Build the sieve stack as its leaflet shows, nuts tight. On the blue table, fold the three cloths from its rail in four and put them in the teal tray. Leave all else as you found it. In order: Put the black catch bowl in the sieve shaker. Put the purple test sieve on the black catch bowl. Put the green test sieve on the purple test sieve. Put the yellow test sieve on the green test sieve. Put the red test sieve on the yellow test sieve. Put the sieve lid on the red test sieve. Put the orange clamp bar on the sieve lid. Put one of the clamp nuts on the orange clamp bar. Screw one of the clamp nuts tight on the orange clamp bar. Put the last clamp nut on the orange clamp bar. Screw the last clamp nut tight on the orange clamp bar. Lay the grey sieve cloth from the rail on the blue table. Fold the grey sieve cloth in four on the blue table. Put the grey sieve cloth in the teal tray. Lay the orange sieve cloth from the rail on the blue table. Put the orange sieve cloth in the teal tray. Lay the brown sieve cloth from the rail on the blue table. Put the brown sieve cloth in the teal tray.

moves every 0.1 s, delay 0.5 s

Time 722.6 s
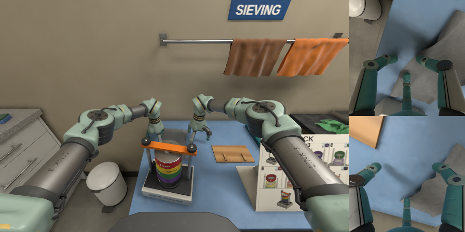C537 R532637380500600500400500504122t500431647i560534647m440535647e566557322 L475643382501600500553500585046t500531647i527485647m473484646e441565322 E500536

R495499498500503500500t500496500i503502500m496502500
R496500498501503500500t500497500i503502500m497502500
R497500498501503500500t500498500 Lt500501500
R499501498 Lm498498501
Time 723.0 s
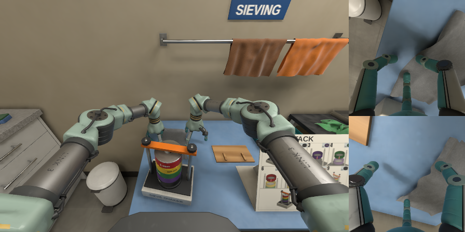C537 R528637380500600500400500508134t500425647i565537647m435538647e563557322 L475643382501600500553500585046t500530647i527485647m473484646e441565322 E500536

R501503498500502500500
R502506498500502500500
R504508498500502500500 Lt500501499
R504508498500502500500
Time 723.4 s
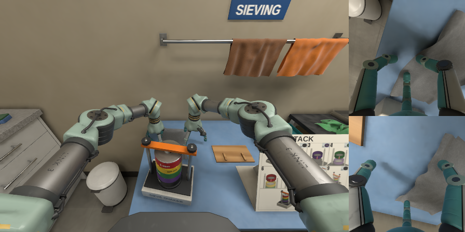C537 R526637380500600500401500511142t500420647i569540647m431540647e562557322 L475643382501600500553500585046t500531647i527485647m473484647e441565322 E500536

R504508498
R503506498500501500500
R503504498500501500500 Lt500497500i495503499m505503499
R502502498 Lt500492498i489506496m512507496
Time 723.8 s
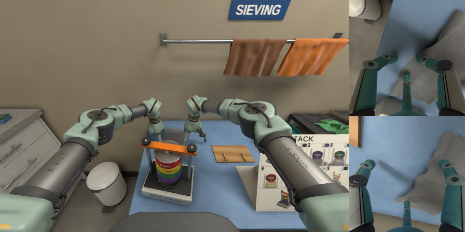C537 R527639380500600500401500514142t500419647i570540647m430541647e563559322 L475643382501600500553500585046t500531647i527485647m473485647e441565322 E500536

Lt500488496i484509493m517510493
Lt500491498i490506496m511506496
Lt500497500i497501500m502501500
L500501497t500501502i503498503m497498503
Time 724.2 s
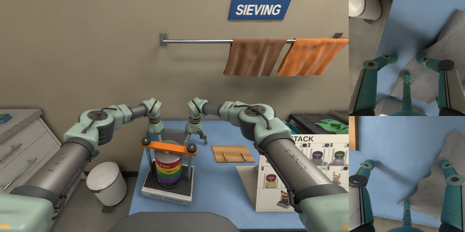C537 R528642380500600500401500515142t500419647i570540647m430541647e563560322 L475643382501600500553500585047t500532646i527485647m473485647e441565322 E500536

Lt500502502i504498503m496498503
Lt500503502i503498502m497498502
Li502499502m497498502
L500503497t500503502i502499501
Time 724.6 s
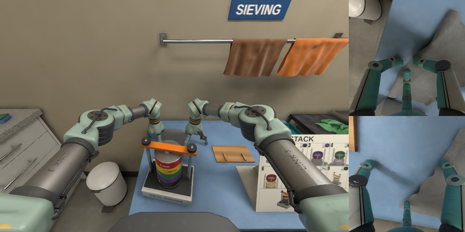C537 R528643379500600500401500516142t500419647i570540647m430541647e564561322 L475644382500600500553500585017t500521643i513493641m488493641e441565322 E500536

R500499499 Lm497498502
R499499500 Li502499501
L499503497
hold
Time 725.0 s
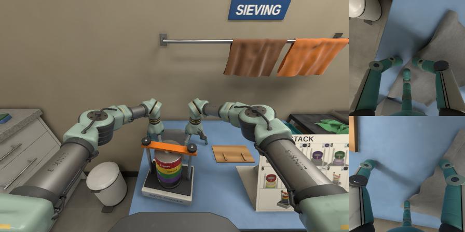C537 R528642380500600500401500516142t500419647i570540647m430541647e564561322 L475644382500600501553499585023t500521644i517490645m485491644e441565322 E500536

R500499498 Lm497498502
L500502497i502499501
hold
R500500499
R499502499
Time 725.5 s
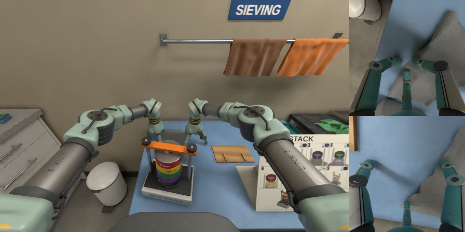C537 R528642380500600500401500516142t500419647i570540647m430541647e563561322 L475644382500600501553499585023t500521645i517490645m485491644e441565322 E500536

R498503499
hold
R499502498
hold
R498501498500499500500
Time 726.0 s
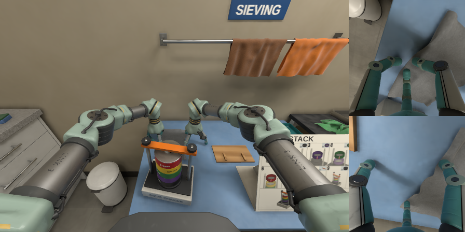C537 R528643380500600500401500516142t500419647i570540647m430541647e563561322 L475643382500600501553499585024t500521645i518490645m485491645e441565322 E500536

R496500498500498500500i499500500
R494501499500497499500
R493501499500496499500
R493501499500496499500m500499499
R493501499500496500500i499500501
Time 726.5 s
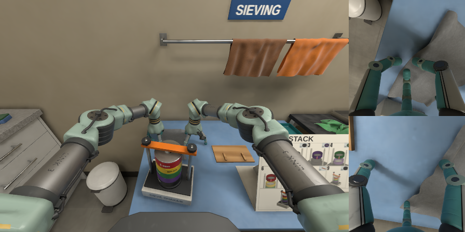C537 R528643380500600500401500516142t500419647i570540646m430541647e562562322 L475643382500600501553499585024t500521645i518490645m484491645e441565322 E500536

R493501499500497500500
R493501499500497500500i498500501
R493501499500497499500m500501501
R493501500500496499500
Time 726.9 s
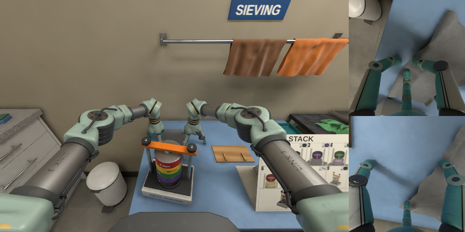C537 R526643381500600500401500512142t500419647i570540646m430541647e560562322 L475643382500600501553499585024t500521645i518490645m484491645e441565322 E500536

R492501499500496499500
R493501499500496500500
R495501498i498500501m502500501
hold
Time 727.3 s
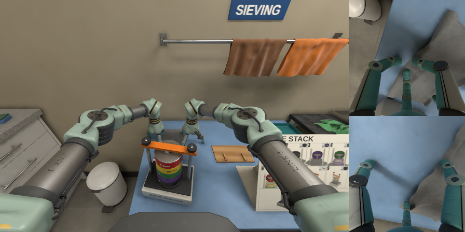C537 R523643381499600500400499508142t500419646i571540646m430540646e557563322 L475643382500600501553499585024t500521645i518490645m484491645e441565322 E500536

R499501498
Rm503499500
Ri498499500
hold
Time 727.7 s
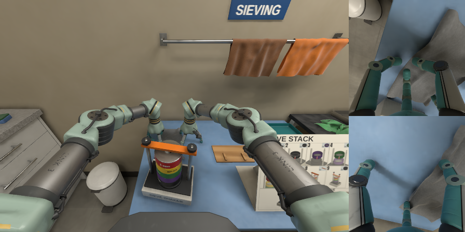C537 R521643381500600500400500504142t500419646i570540647m429541646e554564322 L475643382500600501553499585024t500521645i518490645m484491645e441565322 E500536

hold
Rm501500501
Ri498500501
R500502498
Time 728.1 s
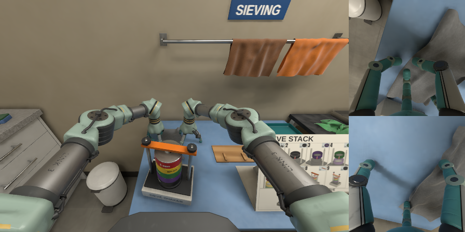C537 R520643382499600500400499503142t500419646i570540647m431540646e554564322 L475643382500600501553499585024t500521645i518490645m484491645e441565322 E500536

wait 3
R500503497
Rt500501501
hold
hold
Rm500500501 L500495498
Rt500502500 L500492497i502499501m496498502
L500489497t500503501i503498501m495498501
L500489498t500505501i505497501m494497501
R501502497m502498500 L499491498500501500500t500505501i505497501m494497501
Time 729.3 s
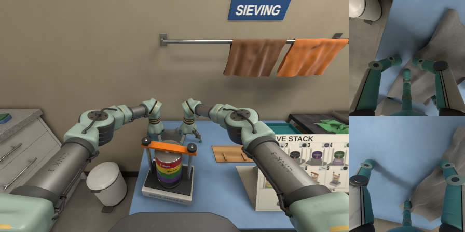C537 R520643382499600500400499503142t500419647i570540647m431540647e554564323 L475643382500600501553499585024t500521645i518490645m484491645e441565323 E500536

L500493499500501501500m495497500
R501502497500500499500m502498500 Lt500505500i505497500m495497500
Rt500501500 L501496498500501501500t500503500i503498500m497498500
Rm502498501 Lt500506500i506497500m495497500
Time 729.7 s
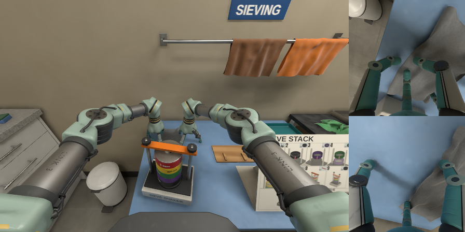C537 R520643382499600500400499503142t500420647i570540646m429541647e554564322 L475641382500600500553500585033t500525646i521488646m479488646e440563322 E500536

Rm502499501 L500497498t500503500i503498500m497498500
L500498498500501501500t500506500i506497500m494497500
L501498499t500503500i503498500m497498500
R500503497i497499501 L501498498t500507500i506496500m494497500
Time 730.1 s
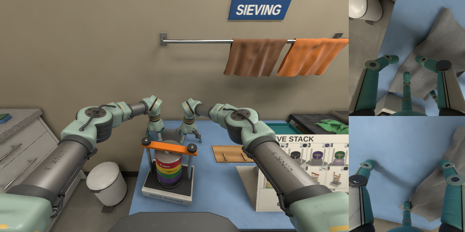C537 R520643382499600500400499503142t500420647i570541646m430540646e554564322 L475639382499600500554500584045t500531647i526485647m474485647e441562322 E500536

L501497498t500503500i503498500m497498500
Rt500500501m503499501 L501497498500501501500t500507500i506496500m494496500
Ri497498501 Lt500503500i503498500m497498500
L502498499t500507500i506497500m494496500
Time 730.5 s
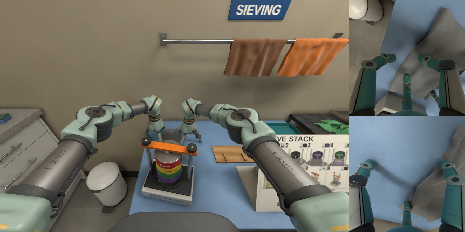C537 R520643382499600500400499503142t500420646i570541646m430540646e554563322 L475639382498600500555501584057t500537647i532482647m468482647e441562322 E500536

R501502497 Lt500503500i503498500m497498500
L502498499500501501500t500507500i506497500m494497500
R501503497m502499502 Lt500503500i503498500m497498500
Ri498499502 L501498498t500507500i506496500m493496500
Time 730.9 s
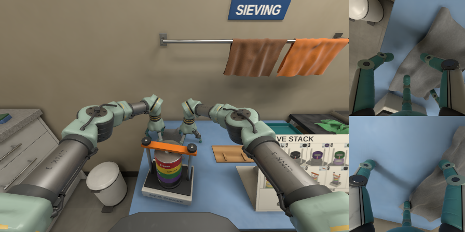C537 R520643382499600500400499503142t500419647i570540646m430540646e554564322 L475639382498600500556501583070t500543647i537479647m463479647e442561323 E500536

R501502497t500501500 L501498498500501500500t500503500i504498500m496498500
Rm502499501 Lt500507500i507496500m494497500
Rt500500499 L501499498500501501500t500504500i504498500
L501499498t500507500i506497500m494497500
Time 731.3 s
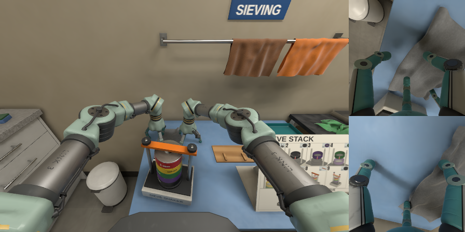C537 R520643382500600500400500503142t500419647i570540646m430540647e554563322 L476638382497600500556502583081t500549647i542476647m458476647e444561322 E500536

R501503497m501499500 L502499498t500504500m496498500
L502498498500501501500t500506500i506497500m494496500
Ri497500500 Lt500503500i503498500m497498500
L501499498t500506500i505497500m495497500
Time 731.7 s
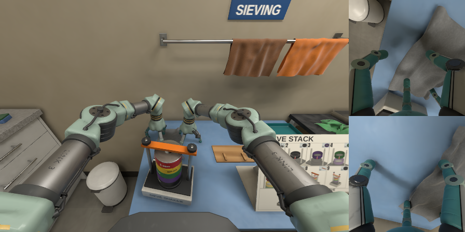C537 R520643382499600500400499503142t500420647i570540647m431540647e554563322 L476638382497600500557502582095t500556647i548472647m452472647e444561323 E500536

L501500498t500503499i502498499m497499499
R501502497t500500501m501499500 L502502498t500506499i505497499m494497499
Ri498499501 L502504498t500503500i503498500m497498500
L502505498t500506500i506497500m495497500
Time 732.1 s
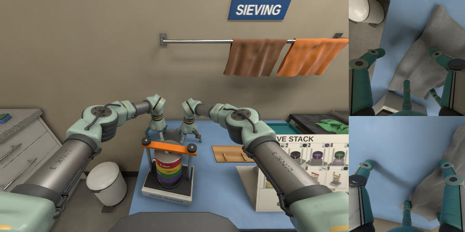C537 R520643382499600500400499503142t500420646i570540647m431540647e554564322 L477638382495600500558503582108t500562647i554469647m446469647e445561323 E500536

L501506498t500501500i502499500m499499500
R501503497 L501506498t500506500i505497500m495497500
L501505498
R501502497 L501503498t500504500
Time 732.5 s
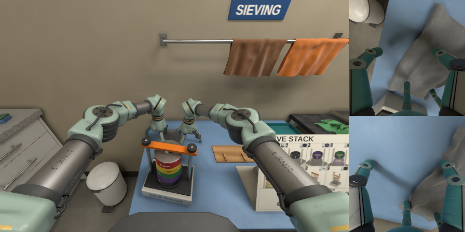C537 R520643382499600500400499503142t500419647i570540646m430540646e554563322 L477639382495600500558503581119t500568646i558466647m441466646e446562323 E500536

hold
Rm502500501
R501503497
hold
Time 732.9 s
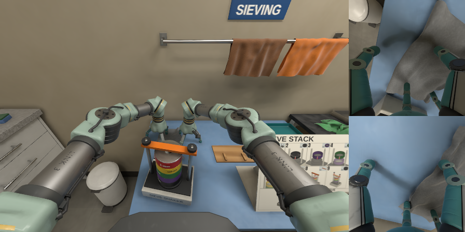C537 R520643382499600500400499503142t500419647i570540646m430540646e554564322 L478642382495600500558503581131t500574647i564463647m436463647e447564322 E500536

hold
R501502497t500500499 L500500498
L500502498
R501503497 L500503498
L500502498
Rm501499501 L500501498
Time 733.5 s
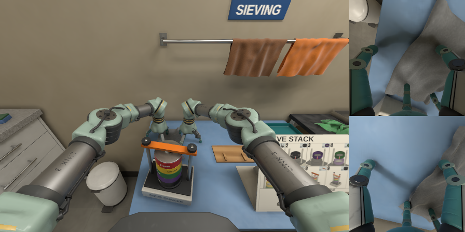C537 R520643382499600500400499503142t500419647i570540646m430540646e554563322 L478642382495600500558503581134t500575646i565463647m435463647e447564322 E500536

hold
Rt500501501
hold
Rm502499501 L498500497500499500500
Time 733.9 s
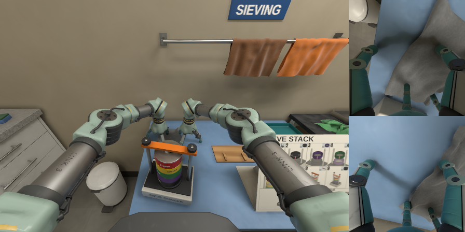C537 R520643382499600500400499503142t500419646i570541646m430541646e554564322 L478643382495600500558503581134t500575646i565463647m435463647e448565322 E500536

L496500497500498500500
L493500497501497500500
Rm502498501 L492500497501497500500t500499500
L491500497500497500500
R501502497 L492500497500497500500m502501501
Ri498499502 L492500498500497500500t500500501
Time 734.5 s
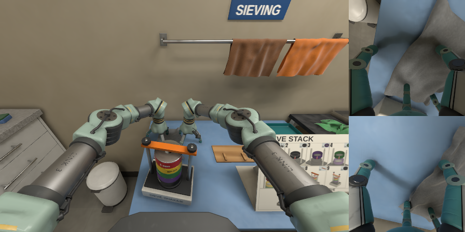C537 R520643382499600500400499503142t500420647i570541646m430541647e554564322 L478643382496600500557502582134t500575646i565463647m435463646e447565323 E500536

L492500498501497501500
R501503498 L492500498501497501500m503500501
Ri499498501 L492500497500497501500t500499500
R500503497 L491500497500497500500m504500501
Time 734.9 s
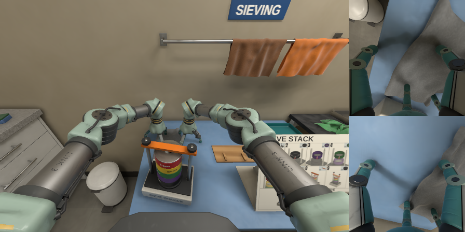C537 R520643382499600500400499503142t500420647i570540646m430540647e554564322 L475643382496600500554502584134t500574646i565463647m434463646e444564323 E500536

L491499498500497500500m504501501
Rt500499500i498498500 L493499498t500499500
Rm501499500 Lt500499500
L499499498501499501500
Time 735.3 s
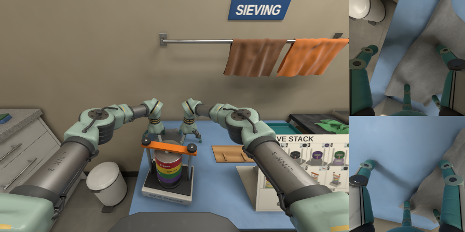C537 R520643382499600500400499503142t500420647i570541647m431540647e554564322 L473643382496600500551502586135t500575647i565463647m434462646e441564322 E500536

Rt500501500
hold
Ri498499501m501500501 L499500499
Lt500501500
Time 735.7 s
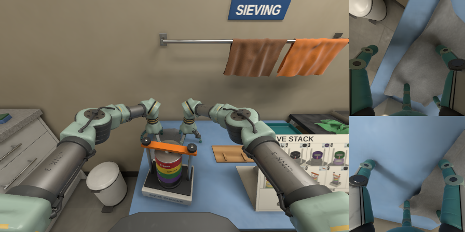C537 R520643382499600500400499503142t500419647i570540647m430539647e554564322 L471643381496600500549502587133t500574647i565463647m436463647e439564322 E500536

R500502498500499499500m501500501
R497501498500498499500
R494501498500497498500m502500500
R492501498500497499500
R492501498500497499500m502501500
R492501498500497499500
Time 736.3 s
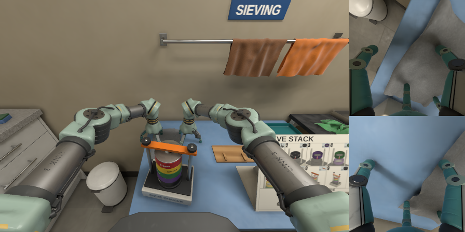C537 R520643382499600500400499503142t500419646i570540647m430540647e554564322 L471643381496600500548502588133t500574647i565463647m436462647e439563322 E500536

R492501498500497499500i498500500
R492501499500497499500i498501500
R492501499500497499500 Lt500499500m502502501
R492500498500497499500m500500501
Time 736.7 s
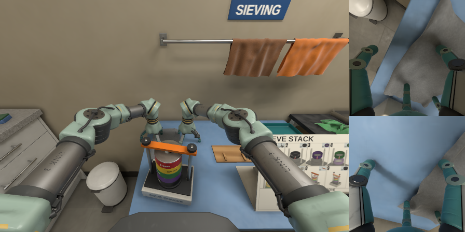C537 R518643382500600500400500500142t500420647i570539647m431540647e551564322 L471643381496600500548502588133t500575647i565463647m436462647e439563322 E500536

R494500497i499501501
hold
R499501497500499500500m501500500 Lt500501500
hold
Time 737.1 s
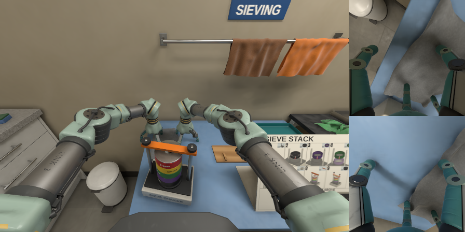C537 R515643382500600500400500497142t500420647i569539646m431540647e546565322 L471643381496600500548502587133t500575647i565463647m436462647e439563322 E500536

Ri499500500
Rm501500500 Lm502502500
R501498497
R501496496
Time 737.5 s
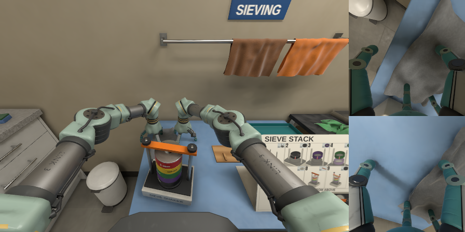C537 R513643383501600500400501495142t500420647i569541647m430541647e544566321 L471643381496600500548502587133t500574647i565463647m435463647e439563322 E500536

R499495496m501499500 Lt500499500
R495496496i501500500 Lm502501501
R492498497m499500500
R490500497
R491500497
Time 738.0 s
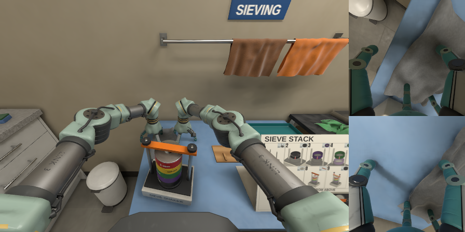C537 R513643383500600500400500494142t500420647i569541647m430541646e544566321 L471643381496600500548502587134t500575647i565463647m435463646e439563322 E500536

hold
hold
Lm502502502
hold
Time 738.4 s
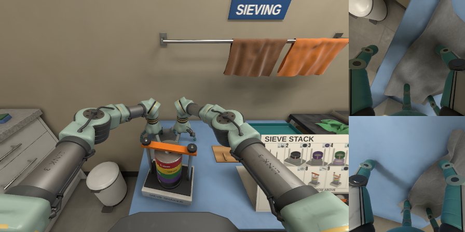C537 R511642383501600500400501494142t500420647i570541647m430540647e541566321 L471643381496600500549502587133t500575647i565463647m435463646e439563322 E500536

R501499496
hold
hold
Lm503501500
